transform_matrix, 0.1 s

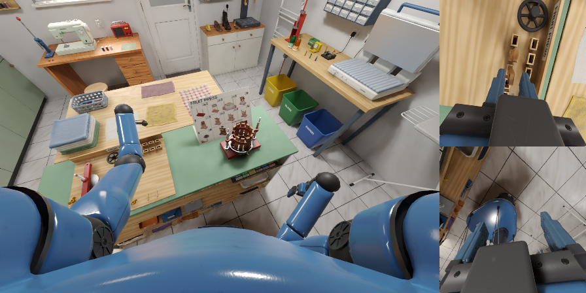R 300 -399 950, 0 0 -100, -34 -94 0, 94. L 594 533 1005, -13 31 -94, 92 38 0, 28. Base. Camera 101 2 1704, 56 1 -83, 1 -100 0
right matrix: 0.940 -0.342 -0.002 0.300 -0.342 -0.940 0.001 -0.399 -0.003 0.000 -1.000 0.950; gripper: 0.094
left matrix: -0.360 0.924 -0.128 0.594 0.869 0.382 0.314 0.533 0.339 0.001 -0.941 1.005; gripper: 0.028
base: 0.000 0.000 0.000

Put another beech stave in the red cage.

right matrix: 0.940 -0.342 -0.002 0.300 -0.342 -0.940 0.002 -0.400 -0.003 -0.001 -1.000 0.950
left matrix: -0.359 0.925 -0.126 0.595 0.869 0.380 0.316 0.532 0.340 0.004 -0.940 0.995
